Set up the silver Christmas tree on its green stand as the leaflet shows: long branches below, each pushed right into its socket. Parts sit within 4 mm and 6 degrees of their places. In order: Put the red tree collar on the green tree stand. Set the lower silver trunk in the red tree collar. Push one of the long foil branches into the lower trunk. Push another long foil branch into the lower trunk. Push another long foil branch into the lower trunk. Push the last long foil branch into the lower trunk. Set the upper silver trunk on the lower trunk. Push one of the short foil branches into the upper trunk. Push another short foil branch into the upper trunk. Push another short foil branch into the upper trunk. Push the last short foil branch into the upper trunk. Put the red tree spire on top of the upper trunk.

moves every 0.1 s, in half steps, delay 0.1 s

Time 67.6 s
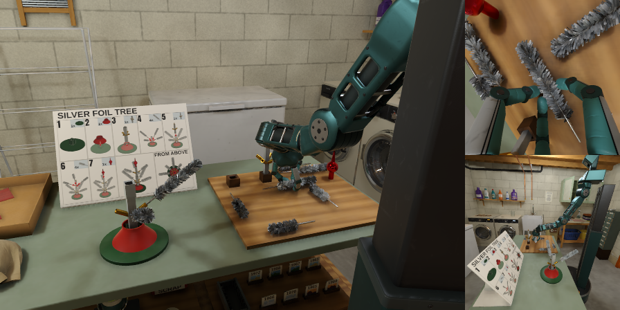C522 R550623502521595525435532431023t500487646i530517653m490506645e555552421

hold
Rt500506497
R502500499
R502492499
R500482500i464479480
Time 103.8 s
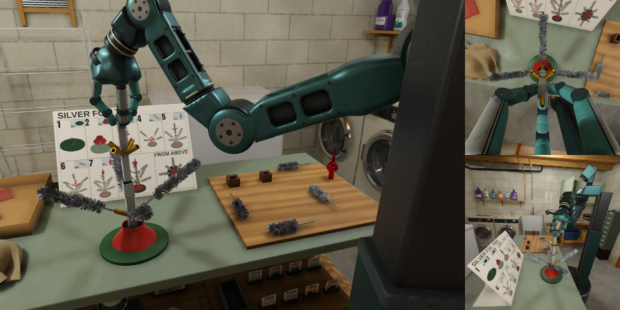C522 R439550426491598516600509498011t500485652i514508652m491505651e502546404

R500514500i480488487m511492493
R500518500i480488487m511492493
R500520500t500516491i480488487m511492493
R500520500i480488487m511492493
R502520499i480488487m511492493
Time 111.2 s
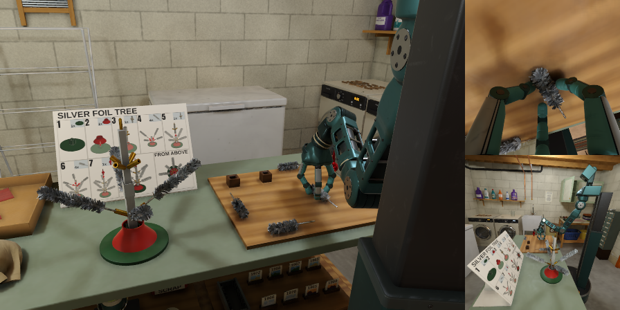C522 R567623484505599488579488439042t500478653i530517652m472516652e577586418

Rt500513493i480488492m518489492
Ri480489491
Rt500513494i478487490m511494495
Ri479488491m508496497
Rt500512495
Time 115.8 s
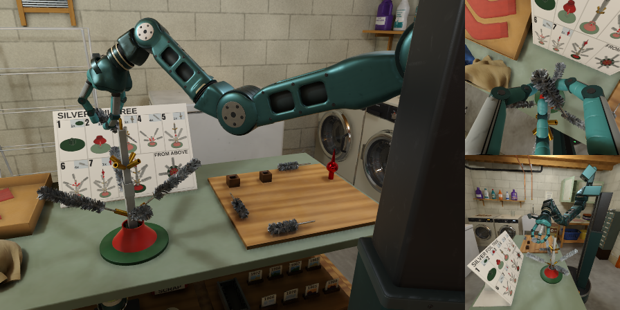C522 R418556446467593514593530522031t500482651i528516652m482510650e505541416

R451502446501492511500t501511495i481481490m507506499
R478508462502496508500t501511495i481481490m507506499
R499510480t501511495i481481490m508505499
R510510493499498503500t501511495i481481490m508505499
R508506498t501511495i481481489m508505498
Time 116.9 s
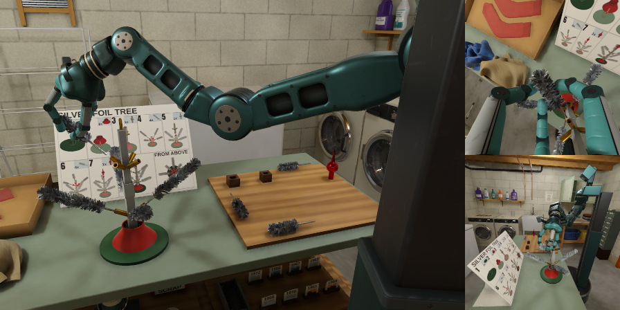C522 R407558433458590512588537529031t500482651i528516652m482510650e502541410

R512508496t501511495i481481489m508505498
R512508496t501511495i481481489m508505498
R512506496t501511495i481481490m508506499
R510504497t501511495i481481490m508506499
R510506497t501511495i481481490m508506499
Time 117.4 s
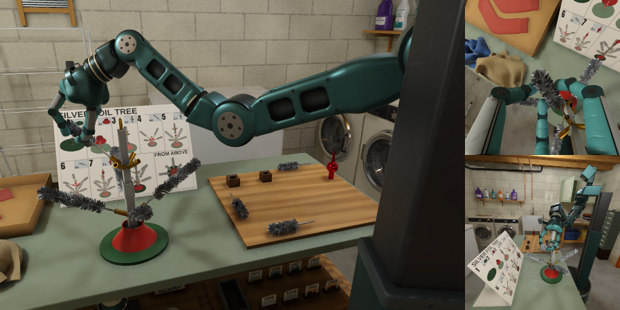C522 R410560432460591512589535529031t500482651i528516652m482510650e504545409

R510506497t501511495i481481489m508505498
R510506497t501511495i481481489m508505498
R513506498t501511495i481481489m508506498
R514508497498502501500t501511495i481481490m508506499
R513508498t501511495i481481490m508506499
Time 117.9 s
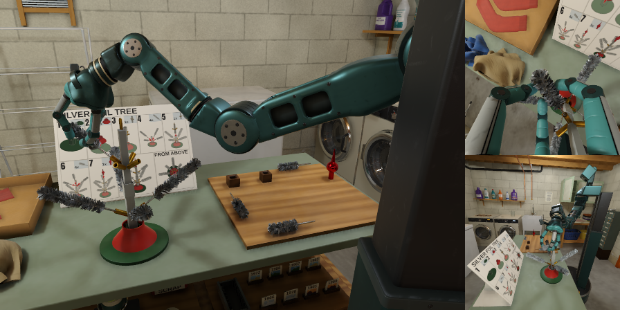C522 R413561431460591512589535529031t500482651i528516652m482510650e505548408

R512508496t501511495i481481490m508506499
R512508496t501511495i481481489m508506498
Rt501511495i481481489m508506498
Rt501511495i481481490m508506499
Rt501511495i481481490m507506499
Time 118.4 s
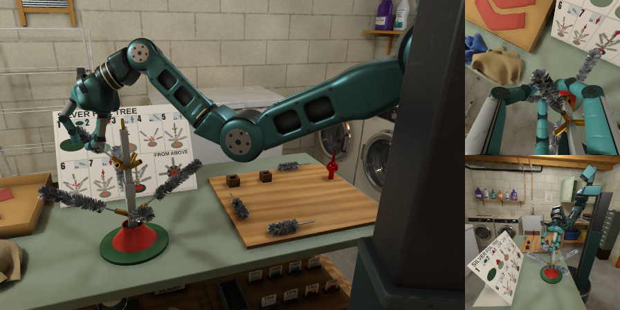C522 R416563430460591512589536528031t500482651i528516652m482510649e507552408

Rt501511495i481481490m507506499
Rt501508497i485488494m504502500
Rt500502499i496496499m502501500
R502498499t500499500i501500500m499500500
Rt500499500m499501500
Rt500498500i501500500m498501500
Rt500498500i501500500m497502500
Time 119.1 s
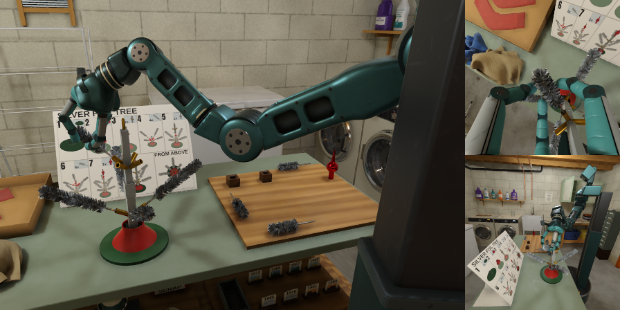C522 R416563430460591512589536528035t500480652i531518653m482511650e507552408

R499498498t500491500i504503500m493504501
R499490498t500483501i511506500m487508502
R498478501t500479501i514508500m483510502
R499460507502500499500t500481501i513508500m484509502
R502448517503502501500t500489500i507504500m489506501
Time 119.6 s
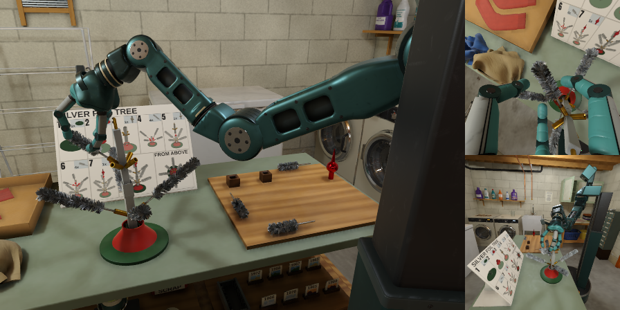C522 R416561430460591512589536528063t500463653i540523653m469518652e507551408

R507448537505502502500t500495500i502501500
R514450563508504503500i498499500
R522452588511506504500i497498500
R527456603513506504500i496498500
R528458609516506505500
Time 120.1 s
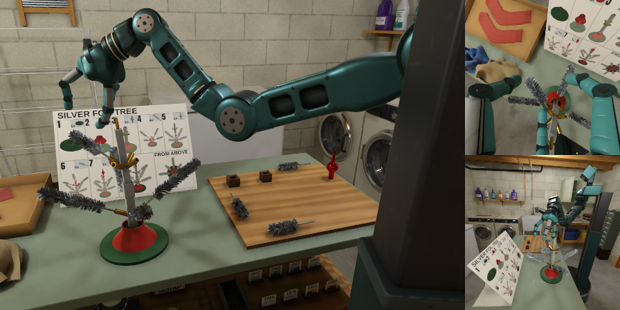C522 R418547444459589519589536527083t500452653i545526653m458524653e505543415

R529460611517506507500
R531460610517506507500
R530458613517506507500
R529460611516506505500
R529460611516506505500
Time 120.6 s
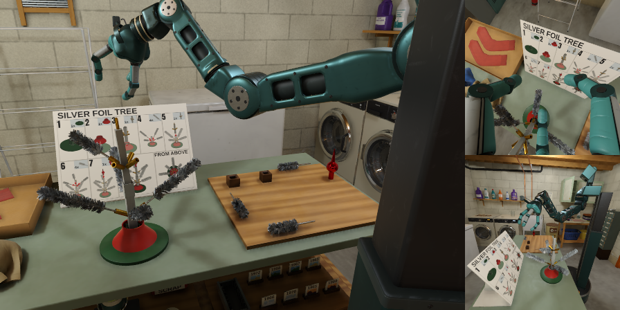C522 R426536474455583534589537528081t500452653i543525653m458524653e510535429

R531460610517506507500
R533464606516504505500
R537480596520496499500
R543502581523486493500
R556536557530470480500
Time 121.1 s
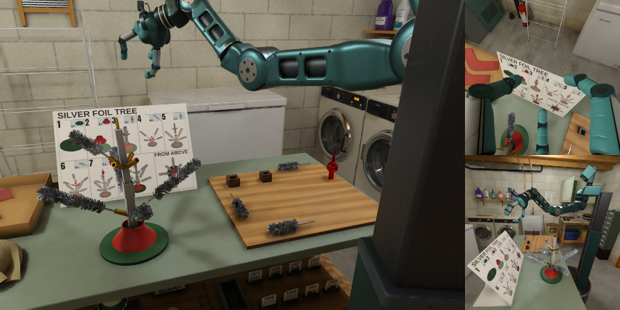C522 R434527504453574548588535532081t500452653i543525653m458524653e517523441

R565564537536456469500
R570584523539448462500
R572590520539446458500
R573592517540446455500
R573592517540444455500
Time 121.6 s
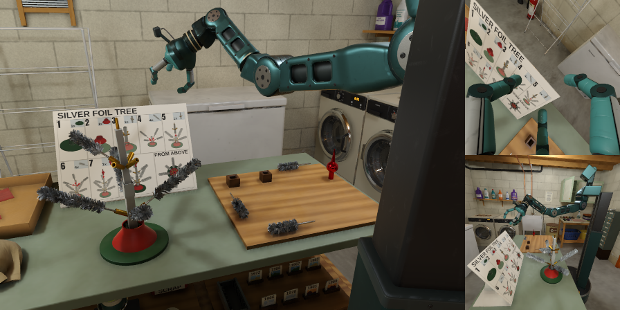C522 R451544515453571553572495570081t500452653i543525653m458524653e527529448

R573594517539444453500
R573592517537446454500
R573592517537446454500
R573592517538444452500
R573592517538446452500
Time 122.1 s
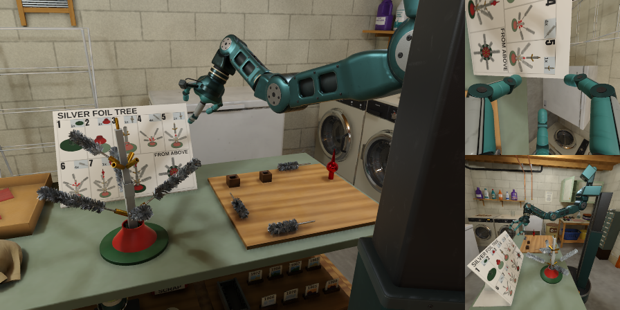C522 R472569520454570555517446582081t500452653i543525653m458524653e534540449

R572592518538446452500
R572592518538446452500
R573590517538446452500
R573590517538446452500
R573584517536446451500
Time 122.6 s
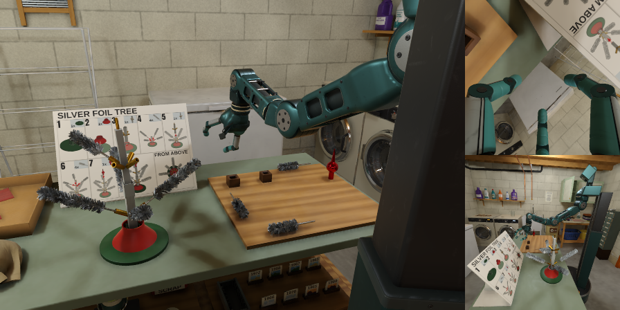C522 R492595525456569557451428549081t500452653i543525653m458524653e541555444

R575568516529448447500
R577542515522452442500
R578508517512452436500
R580480516503454431500
R581464515495454428500
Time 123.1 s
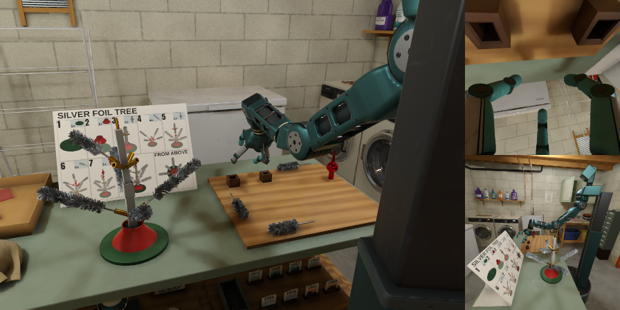C522 R513610529465577554408460499081t500452653i543525653m458524653e547564439

R583460514489452429500
R583456514484450432500
R581458513479450437500
R579460514475452441500
R571466511476454447500
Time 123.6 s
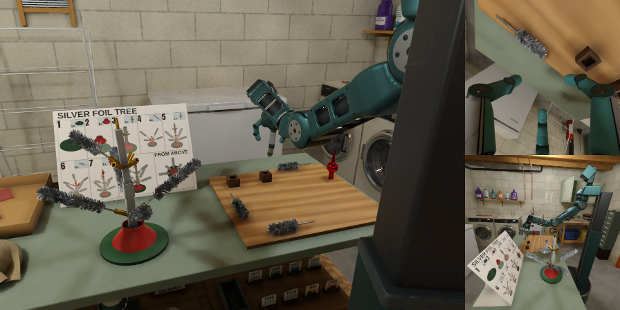C522 R536599533499593536412517455081t500452653i543525653m458524653e548559445

R553474507481466462500
R533484504487480478500
R515492504494490487500
R504498500498496496500
hold
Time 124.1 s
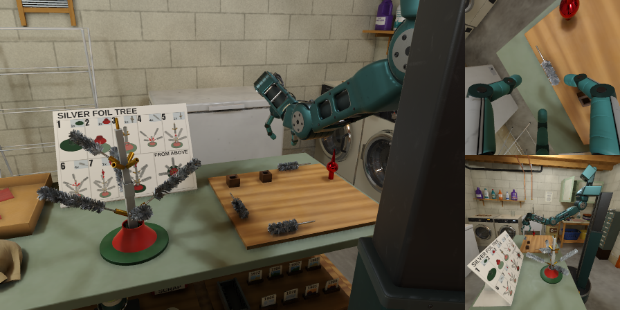C522 R550593535521595524436532430081t500452653i543525653m458524653e550555448

R500500500
R500500500
R500510500e500510500
R500528500e500526500
R500544500e500538500
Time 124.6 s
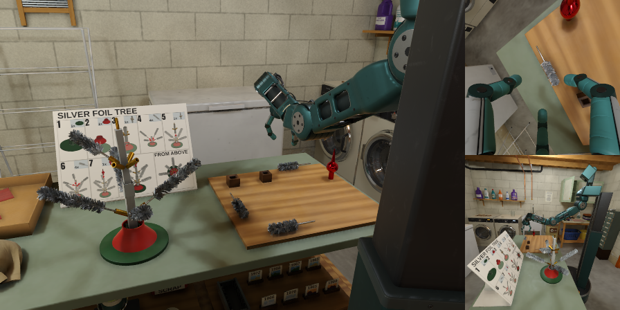C522 R550594535521595524436532430081t500452653i543525653m458524653e550556448

R500548500e500542500
R500546500e500542500
R500540500e498540501
R500538500e498540501
R500532500e498538501
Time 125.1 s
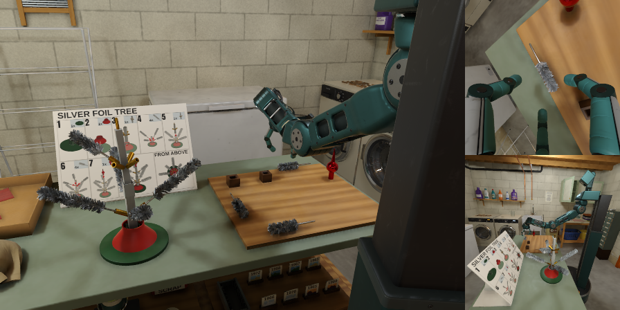C522 R550606535521595524436532430081t500452653i543525653m458524653e550567448

R500518500e499528503
hold
hold
hold
hold
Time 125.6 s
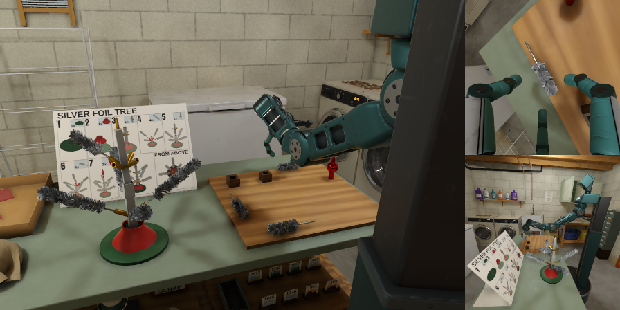C522 R549610535521595524436532430081t500452653i543525653m458524653e550573448

R504524507t500501500i499499500m501499500
R506546513502502499500t500507500i494497500m506497500
R509550513t500512500i490494500m510494500
R508544512500500500500t500511500i489494500m510494500
R508532507t500503499i496498499m504498499
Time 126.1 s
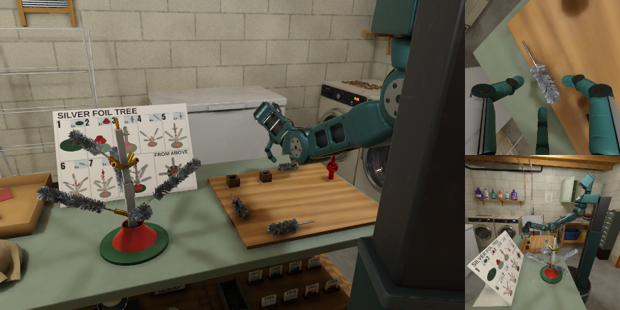C522 R551618537521595525435533431069t500458653i538522653m463521653e550572449

R504520504t500509498i490494497m511494497
R502510504t500502500i498499500m502499500
Rt500507498i492496498m507496498
Rt500498501i502501501m497502501
hold
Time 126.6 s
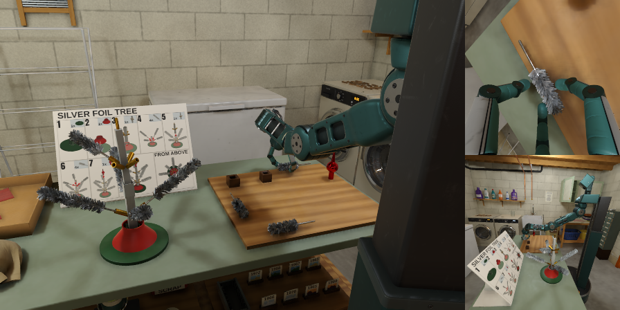C522 R552623538521595524436532431048t500468652i528516652m473516651e551570450

hold
Rt500502501i498499501m501499501
Rt500505500i496498500m504498500
Rt500506500
Rt500506500i495497500m504498500
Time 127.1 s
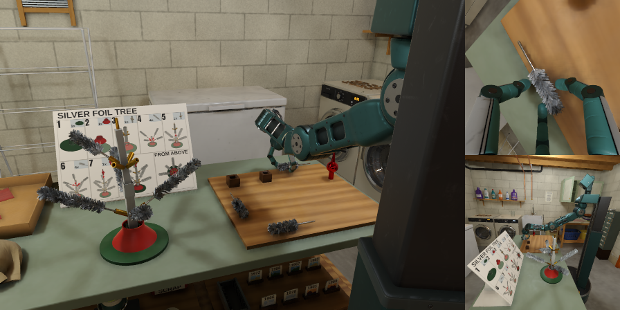C522 R552623538521595525436532431048t500468653i528516653m472516652e551570450

Rt500501500i499500500m504498500
Rm504498500
Rt500506498i494497498m504498499
Rt500513496i486492495m509495496
Rt500517493i479488491m516491492
Rt500516494i478487490m516491492
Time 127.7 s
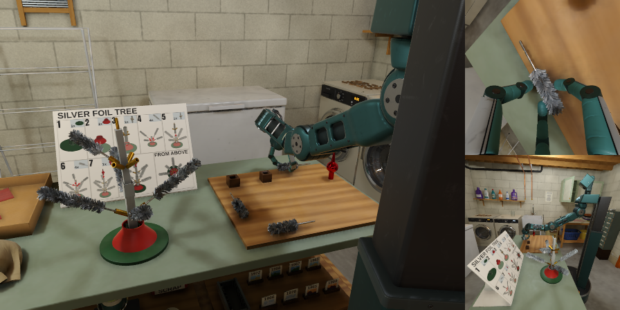C522 R552623538521595525436532431039t500474652i527515653m477513652e551570450

Rt500514494i477486489m512493494
Rt500512495i479487490m511494495
Ri479487490m511495495
Ri479487490m511495495
Ri479487490m511495495
R500500500i479486490m511496495
R500492500i479486490m511496495
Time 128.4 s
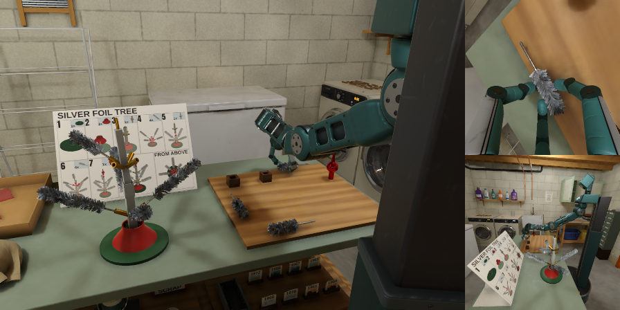C522 R552623538521595525436533431034t500477651i527516653m481511650e551570450

R500482500i479486490m512497496
R500472500t501506498i481488492m509498497
R500464500t501503499i484489493m507501498
R500462500t501503499i483489493m507501498
R500468500t501503499i481488491m507501498
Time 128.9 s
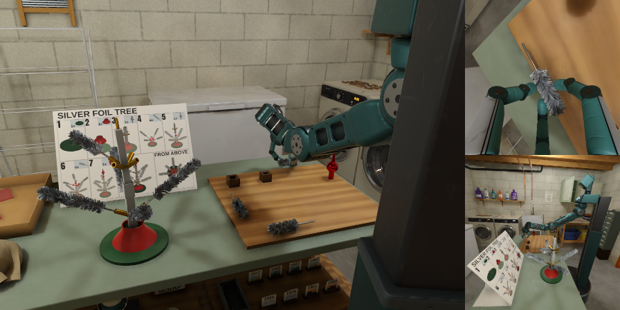C522 R552617538521595524436532431033t500479651i527516653m481511650e551570450

R500482500t501504499i480487491m507501498
R501494502t501504499i480487491m507502498
R501498502t501504499i481488491m507502498
Rt501503499i481488491m507502498
Rt501503499i480488491m508503498
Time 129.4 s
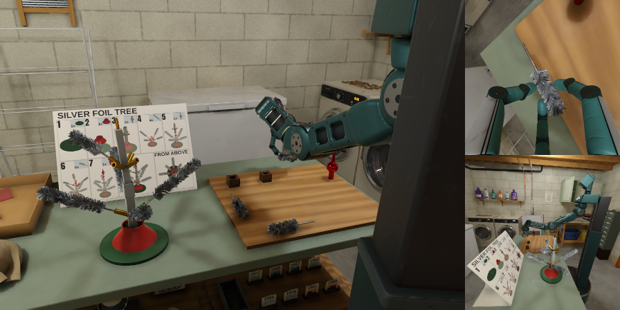C522 R552613538521595524436532431033t500479651i527516653m480511651e551570450

R499496498t501503498i481488491m508503498
R500486500t501503498i481488491m508503498e500488500
R500476500t501503499i481488491m508503498e500476500
R500468500t501503499i481488491m508503498e500466500
R499462498t501503499i481488491m508503498e500462500
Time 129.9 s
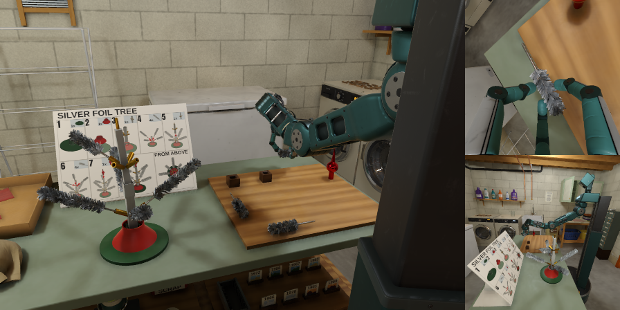C522 R552609538521595525436532431034t500479651i527516653m480511651e551567450

R500452500t501503499i481488491m508503498e500458500
R500450500t501503499i481488491m508503498e500458500
R500454500t501503499i481488491m508503498e500460500
R502462499t501503499i481488491m508503498e500462500
R502462499t501503499i481488491m508503498e500462500
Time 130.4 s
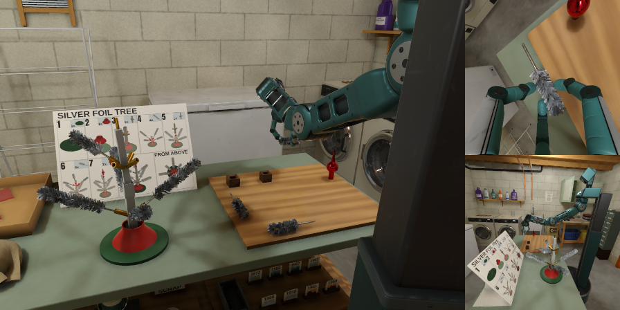C522 R552597538521595525436532431034t500479651i527516653m480511651e551556450

R500462500t501503499i481488491m508503498e500460500
R500460500t501503499i481488491m508503498e500460500
R500462500t501503499i480488491m508503498e500460500
R500460500t501503499m508503498e500460500
R500460500t501503499i481488491m508503498e500462500
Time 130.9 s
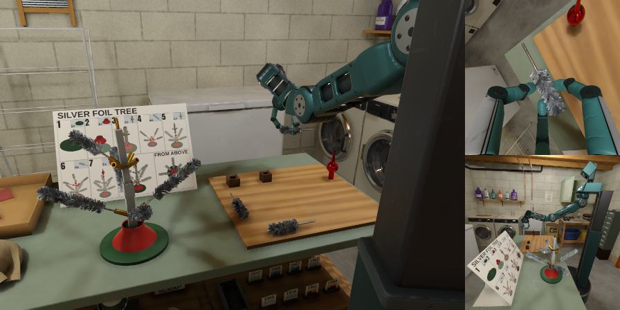C522 R552586538521595525436532431034t500479651i527516653m480511651e551546450

R500464500t501503499i481488491m508503498e500464500
R500466500t501503499i481488491m508503498e500464500
R500464500t501503499i480488491m508503498e500464500
R500462500t501503499m508503498e500464500
R500464500t501503499i481488491m508503498e500464500
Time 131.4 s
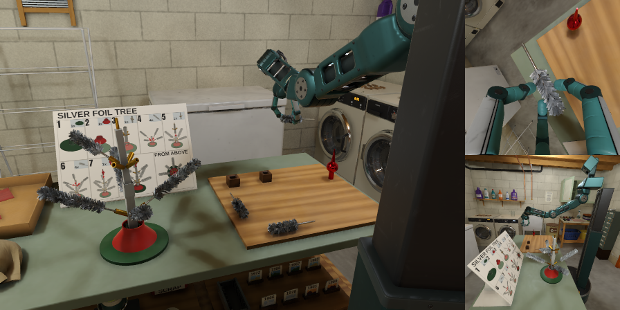C522 R552576538521595525436532431034t500479651i527516653m480511651e551535450

R500464500t501503499i481488491m508503498e502464499
R502464499t501503499i480488491m508503498e501464497
R502462499t501503499m508503498e501462497
R500460500t501503499i481488491m508503498e500460500
R500460500t501503499i481488491m508503498e500462500
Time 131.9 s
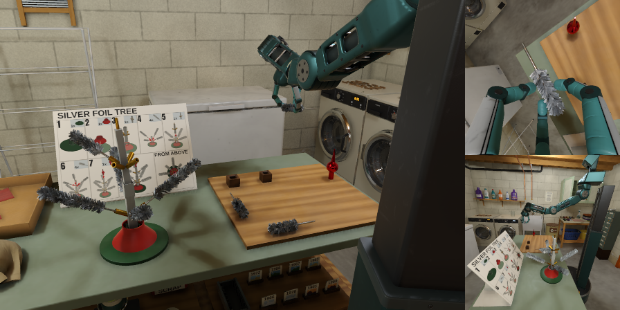C522 R552566538521595525436532431034t500479651i527516653m480511651e551525450

R499464498t501503499i480488491m508503498e500464500
R499466498t501503499m508503498e499462498
R500460500t501503499m508503498e500458500
R500460500t501503499i481488491m508503498e500458500
R500464500t501503499m508503498e500460500
